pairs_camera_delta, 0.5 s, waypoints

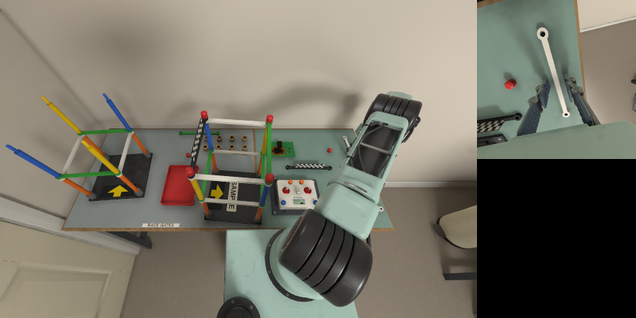R 568 -36 954, 0 54 84, 100 -4 3, 36. Base. Head 0 57. Camera 807, 0 -54 -84

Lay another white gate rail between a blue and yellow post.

position x=+0 y=+0 z=+0 grip=-36 | base forward=+0 left=+0 turn_left=+0.0 | head pan=-0.1 tilt=-0.1
